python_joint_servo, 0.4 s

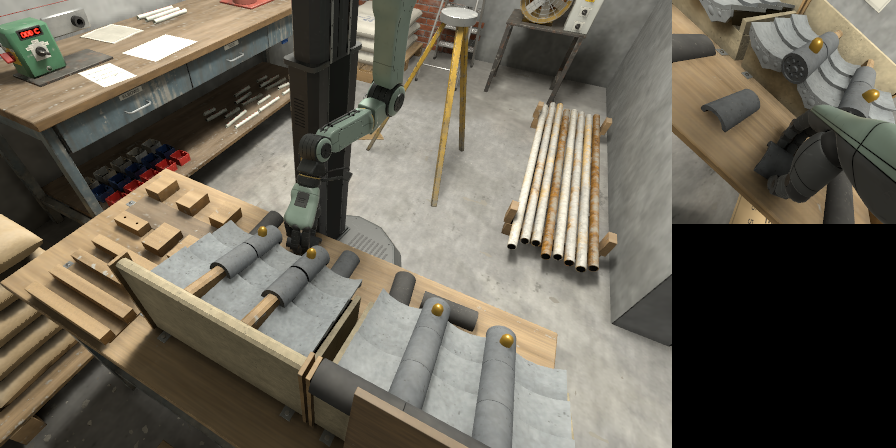R joints 92 -13 107 14 -60 -22, 123 -398 21, 0 1 -100, 29 -96 -1, 45, tips 19 23 149, 31 87 150, 8 88 150, -13 48 74. Torso joints 715. Base. Camera 557 -910 788, -38 58 -72, 81 58 3
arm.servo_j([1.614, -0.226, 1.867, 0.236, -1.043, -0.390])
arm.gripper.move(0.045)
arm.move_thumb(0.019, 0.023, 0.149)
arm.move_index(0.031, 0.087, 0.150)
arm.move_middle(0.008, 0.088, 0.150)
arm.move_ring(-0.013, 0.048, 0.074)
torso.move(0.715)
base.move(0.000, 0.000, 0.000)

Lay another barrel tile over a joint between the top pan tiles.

arm.servo_j([1.654, -0.213, 2.018, 0.317, -1.217, -0.562])
arm.gripper.move(0.031)
arm.move_thumb(0.020, 0.041, 0.145)
arm.move_index(0.030, 0.078, 0.149)
arm.move_middle(0.008, 0.078, 0.147)
arm.move_ring(-0.013, 0.050, 0.070)
